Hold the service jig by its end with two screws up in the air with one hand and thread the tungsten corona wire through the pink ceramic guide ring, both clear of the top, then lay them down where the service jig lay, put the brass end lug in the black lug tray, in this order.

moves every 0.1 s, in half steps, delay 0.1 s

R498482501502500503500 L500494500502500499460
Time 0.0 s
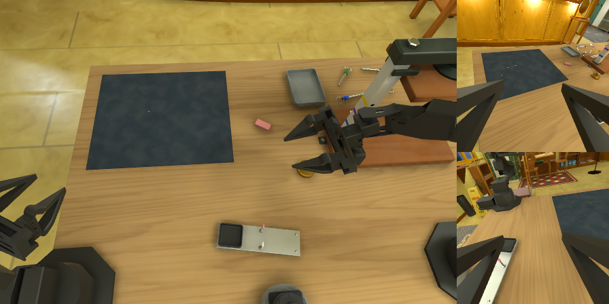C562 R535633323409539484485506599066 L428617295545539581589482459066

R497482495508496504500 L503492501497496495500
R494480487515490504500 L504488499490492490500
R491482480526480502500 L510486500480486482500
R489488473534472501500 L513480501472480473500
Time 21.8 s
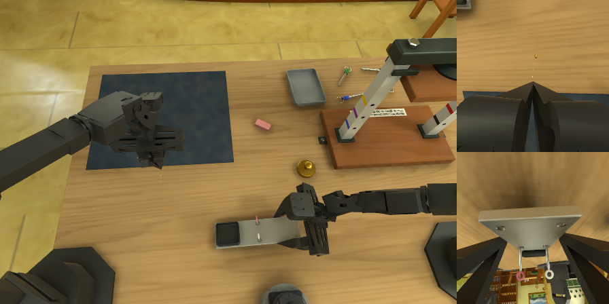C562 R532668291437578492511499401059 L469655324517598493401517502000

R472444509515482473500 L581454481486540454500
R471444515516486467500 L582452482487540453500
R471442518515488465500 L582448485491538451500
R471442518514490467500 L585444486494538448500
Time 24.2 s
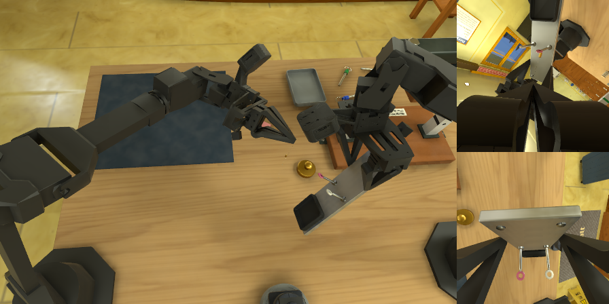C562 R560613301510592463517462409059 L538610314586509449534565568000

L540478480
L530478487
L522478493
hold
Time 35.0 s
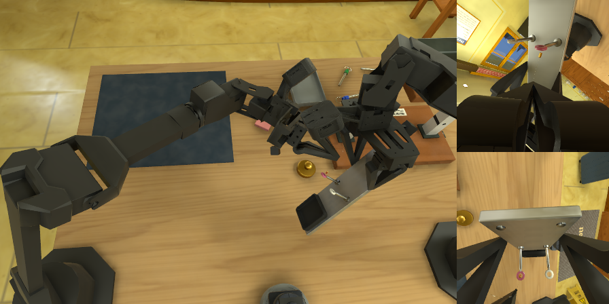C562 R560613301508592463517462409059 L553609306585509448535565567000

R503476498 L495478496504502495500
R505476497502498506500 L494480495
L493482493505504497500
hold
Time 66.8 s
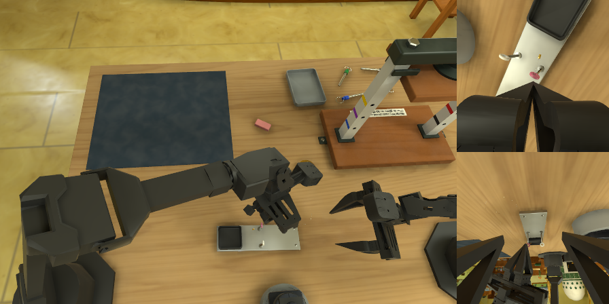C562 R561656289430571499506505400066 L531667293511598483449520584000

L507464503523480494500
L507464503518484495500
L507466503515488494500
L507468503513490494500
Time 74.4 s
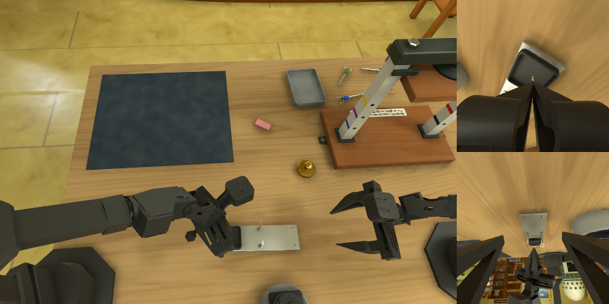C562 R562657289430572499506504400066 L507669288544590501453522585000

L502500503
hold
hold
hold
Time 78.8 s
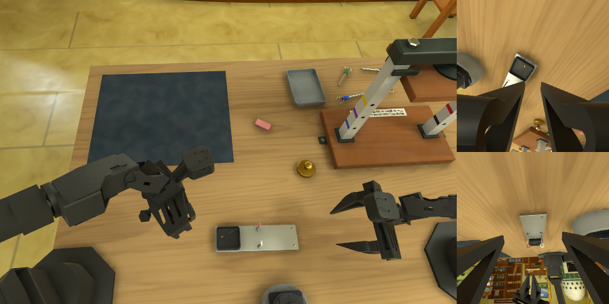C562 R562657289430572499506504400066 L488647293542591500452522585018

hold
hold
hold
L506478505
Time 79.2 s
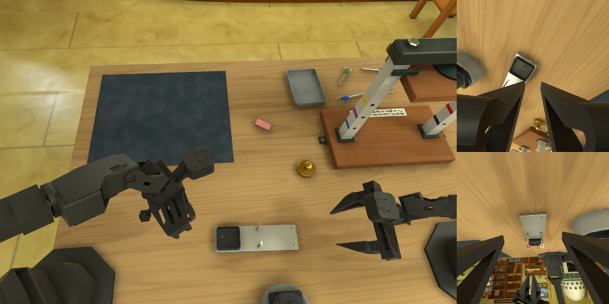C562 R562657289430572499506504400066 L488647293542591500452522585018

hold
hold
hold
hold
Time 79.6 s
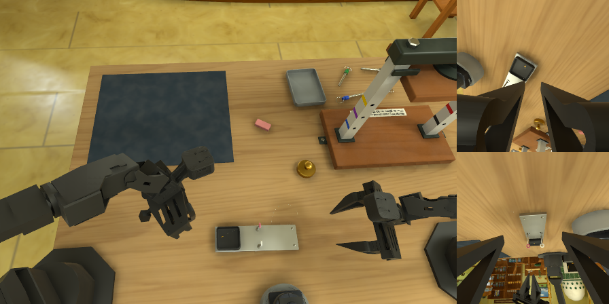C562 R562657289430572499506504400066 L488647293542591500452522585018

hold
hold
hold
hold
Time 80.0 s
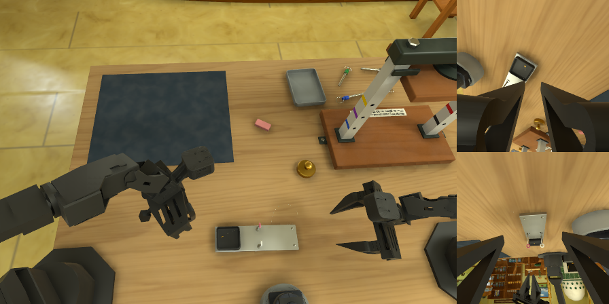C562 R562657289430572499506504400066 L488647293542591500452522585018

hold
hold
hold
hold
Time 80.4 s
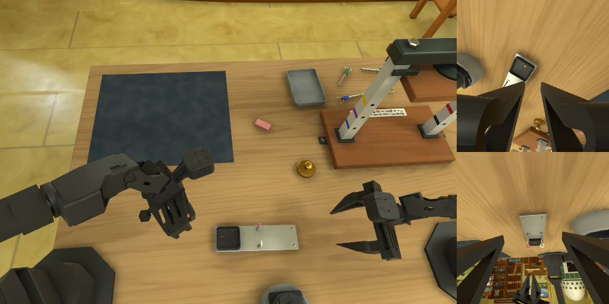C562 R562657289430572499506504400066 L488647293542591500452522585018

done
